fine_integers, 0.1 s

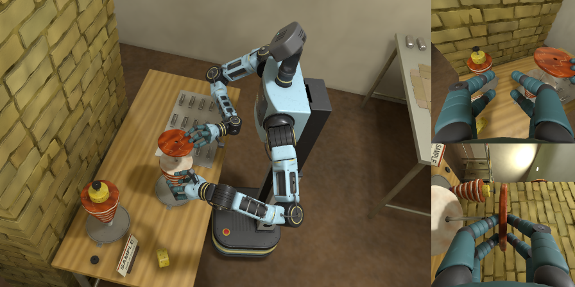R 411 132 368, 88 47 5, -4 -2 100, 6, tips 19 -11 130, 19 11 130, -19 11 131, -19 -11 130. L 451 387 440, 72 -49 -48, -57 -82 0, 26, tips 19 21 131, 19 -21 131, -19 -21 131, -19 21 131. Base. Camera 421 1056 1531, -8 -61 -78, -99 0 10
41096,13212,36814,9088,15146,15904,572,1863,-1062,12957,1857,1129,13007,-1857,1126,13085,-1857,-1067,12966,45124,38687,44002,23622,-7336,13985,2581,1856,2093,13112,1857,-2109,13122,-1857,-2088,13084,-1857,2097,13078,0,0,0

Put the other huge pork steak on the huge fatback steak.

41052,13226,36010,9248,15339,15793,0,1861,260,12441,1857,-2360,10235,-1857,-2470,10255,-1857,1156,11955,45107,38714,44001,23630,-7345,13986,2563,1856,2139,13123,1857,-2064,13071,-1857,-2119,13071,-1857,2119,13084,1,-6,-2
